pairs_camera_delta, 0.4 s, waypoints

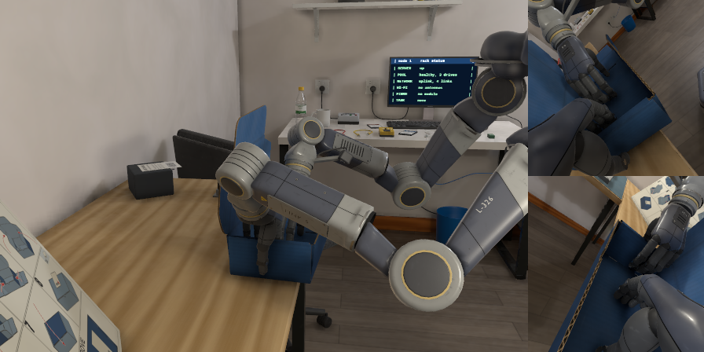R 65 134 1068, 0 96 27, -38 25 -89, 74, tips 15 2 125, 21 92 125, 4 91 125, -12 92 122, -28 93 107. L 5 161 920, -4 96 29, -26 27 -93, 37, tips 15 -26 125, 21 -78 125, 4 -78 125, -13 -76 121, -28 -67 109. Base. Camera 1238, -1 -96 -27

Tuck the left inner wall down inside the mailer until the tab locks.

R: position x=+0 y=+9 z=+3 rotation rx=+0.5 ry=+0.4 rz=-0.7 grip=+4 thumb thumb_x=+0 thumb_y=+0 thumb_z=+0 index index_x=+0 index_y=+0 index_z=+0 middle middle_x=-1 middle_y=+9 middle_z=+1 ring ring_x=+0 ring_y=+0 ring_z=+0 | L: position x=+0 y=+7 z=-1 rotation rx=+0.2 ry=-0.7 rz=+0.8 grip=-4 thumb thumb_x=+0 thumb_y=-4 thumb_z=+0 index index_x=+0 index_y=+0 index_z=+0 middle middle_x=+0 middle_y=+0 middle_z=+0 ring ring_x=+0 ring_y=+0 ring_z=+0 little little_x=+1 little_y=-1 little_z=+0 | base forward=+0 left=+0 turn_left=+0.0
